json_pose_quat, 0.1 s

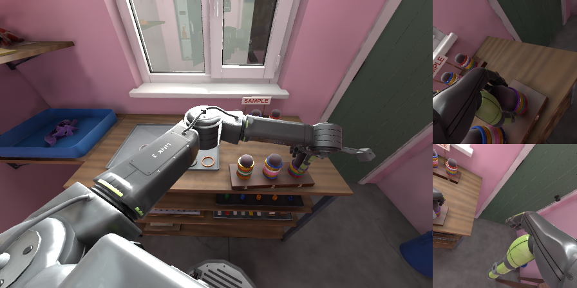R 451 -385 354, 0 0 -100, 100 0 0, 96, tips 15 -12 123, 21 106 124, 4 106 125, -13 107 122, -28 104 102. L 546 -130 84, -1 0 -100, -100 7 1, 53, tips 15 -13 124, 21 -81 125, 4 -81 125, -12 -75 122, -28 -77 109. Base. Head 23 43. Camera 99 29 511, 67 29 -68, 39 -92 0
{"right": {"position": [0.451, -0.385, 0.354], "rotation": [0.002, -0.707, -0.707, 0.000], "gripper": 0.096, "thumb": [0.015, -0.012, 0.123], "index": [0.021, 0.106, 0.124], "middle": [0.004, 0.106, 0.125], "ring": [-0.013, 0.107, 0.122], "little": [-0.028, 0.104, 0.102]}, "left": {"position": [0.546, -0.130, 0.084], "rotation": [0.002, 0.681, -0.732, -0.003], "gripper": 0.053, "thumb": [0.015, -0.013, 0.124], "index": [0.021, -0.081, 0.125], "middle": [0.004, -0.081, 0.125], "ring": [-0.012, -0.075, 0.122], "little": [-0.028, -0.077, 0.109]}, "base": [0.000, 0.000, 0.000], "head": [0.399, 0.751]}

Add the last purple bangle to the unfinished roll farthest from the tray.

{"right": {"position": [0.450, -0.385, 0.354]}, "left": {"position": [0.547, -0.130, 0.079], "rotation": [0.001, 0.682, -0.731, -0.002], "gripper": 0.038, "thumb": [0.016, -0.025, 0.123], "index": [0.021, -0.074, 0.125], "middle": [0.004, -0.076, 0.124], "little": [-0.028, -0.076, 0.109]}}
